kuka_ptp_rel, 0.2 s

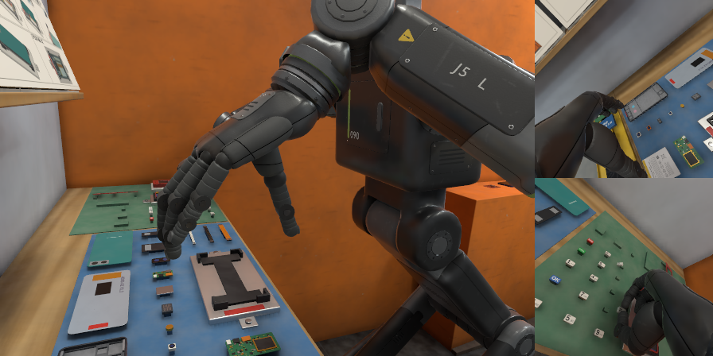R joints 83 85 -99 127 42 -52 61, 407 -355 32, 2 -3 -100, 100 -2 2, 0, tips 17 35 106, 19 55 108, 7 44 63, -10 41 57, -22 42 51. L joints 46 64 -19 126 61 -95 40, 431 318 187, 0 0 -100, -100 0 0, 96, tips 15 12 123, 21 -106 124, 4 -106 125, -13 -107 122, -28 -104 102. Torso joints 266. Base. Camera 503 635 316, -30 -93 -23, -95 30 3

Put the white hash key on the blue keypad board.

R: PTP_REL {A1 1.38, A2 2.54, A3 1.92, A4 -2.64, A5 7.06, A6 -1.57, A7 -8.86}
R: SET_middle({middle_x 0.1, middle_y 0.8, middle_z -0.9})
R: SET_ring({ring_x 0.4, ring_y 1.7, ring_z -0.8})
